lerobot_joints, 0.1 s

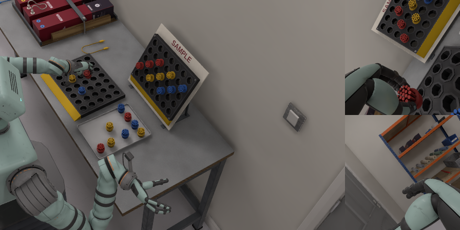R joints 23 17 5 144 82 123 -114, 387 -423 1234, 89 -45 -8, -46 -89 0, 81, tips 13 -10 103, 18 89 104, 3 90 105. L joints 7 63 -19 100 26 -43 54, 502 449 906, 34 20 -92, -94 2 -34, 22, tips 13 -21 104, 20 -56 106, 5 -56 105. Torso joints 319. Base. Camera -73 -952 2491, 40 49 -78, 85 -52 11
{"right_j1.pos": 23.1, "right_j2.pos": 17.3, "right_j3.pos": 5.1, "right_j4.pos": 143.6, "right_j5.pos": 81.8, "right_j6.pos": 122.6, "right_j7.pos": -114.2, "right_grip.pos": 100, "right_thumb_x.pos": 12.6, "right_thumb_y.pos": -10.3, "right_thumb_z.pos": 103.3, "right_index_x.pos": 17.8, "right_index_y.pos": 89.0, "right_index_z.pos": 104.3, "right_middle_x.pos": 3.4, "right_middle_y.pos": 89.6, "right_middle_z.pos": 105.3, "left_j1.pos": 7.5, "left_j2.pos": 62.7, "left_j3.pos": -19.2, "left_j4.pos": 100.3, "left_j5.pos": 25.7, "left_j6.pos": -42.5, "left_j7.pos": 54.3, "left_grip.pos": 27, "left_thumb_x.pos": 12.6, "left_thumb_y.pos": -21.3, "left_thumb_z.pos": 104.5, "left_index_x.pos": 20.0, "left_index_y.pos": -55.7, "left_index_z.pos": 105.7, "left_middle_x.pos": 4.7, "left_middle_y.pos": -56.0, "left_middle_z.pos": 104.9, "t1.pos": 318.7, "forward.pos": 0.0, "left.pos": 0.0, "turn_left.pos": 0.0}

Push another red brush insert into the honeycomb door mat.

{"right_j1.pos": 23.3, "right_j2.pos": 17.2, "right_j3.pos": 5.2, "right_j4.pos": 143.6, "right_j5.pos": 81.8, "right_j6.pos": 122.6, "right_j7.pos": -114.4, "right_grip.pos": 100, "right_thumb_x.pos": 12.6, "right_thumb_y.pos": -10.3, "right_thumb_z.pos": 103.3, "right_index_x.pos": 17.8, "right_index_y.pos": 89.0, "right_index_z.pos": 104.3, "right_middle_x.pos": 3.4, "right_middle_y.pos": 89.6, "right_middle_z.pos": 105.3, "left_j1.pos": 10.6, "left_j2.pos": 69.6, "left_j3.pos": -22.6, "left_j4.pos": 93.0, "left_j5.pos": 40.0, "left_j6.pos": -40.5, "left_j7.pos": 52.2, "left_grip.pos": 9, "left_thumb_x.pos": 14.4, "left_thumb_y.pos": -39.2, "left_thumb_z.pos": 99.1, "left_index_x.pos": 18.4, "left_index_y.pos": -44.7, "left_index_z.pos": 102.6, "left_middle_x.pos": 4.6, "left_middle_y.pos": -49.6, "left_middle_z.pos": 102.4, "t1.pos": 318.0, "forward.pos": 0.0, "left.pos": -0.1, "turn_left.pos": 0.0}
